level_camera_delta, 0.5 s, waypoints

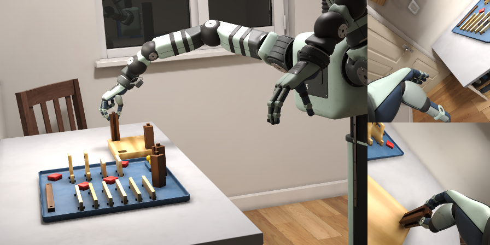R -281 438 2113, -3 100 -1, -99 -3 -16, 17, tips 12 24 104, 20 53 105, 5 54 104, -9 36 47. L 212 287 1282, 0 100 0, 91 0 41, 81, tips 13 10 103, 18 -89 104, 3 -89 105, -11 -90 102. Base. Camera 554, -1 22 98, 100 7 0

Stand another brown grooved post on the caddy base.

R498506500500500500485t501516495i499491497m500493497r500499500 L500500500500500500500 B500500500
